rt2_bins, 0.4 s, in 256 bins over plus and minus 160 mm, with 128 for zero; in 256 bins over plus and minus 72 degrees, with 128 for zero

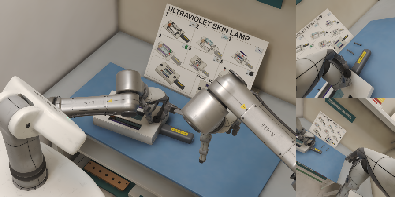R 488 -169 368, 0 0 -100, 100 0 0, 104, tips 9 -10 133, 25 112 135, 7 113 135, -11 113 131. L 699 151 74, -2 -1 -100, -97 24 2, 28, tips 15 -29 134, 25 -73 135, 6 -73 135, -11 -44 65. Base. Camera -279 -514 1315, 58 42 -70, 60 -80 2

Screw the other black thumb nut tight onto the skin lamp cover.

0 128 127 128 128 128 128 0 128 128 128 128 128 128 128 128 128 128 128 128 128 127 128 129 128 181 207 128 126 128 128 129 127 128 129 127 128 128 128 128 128 128
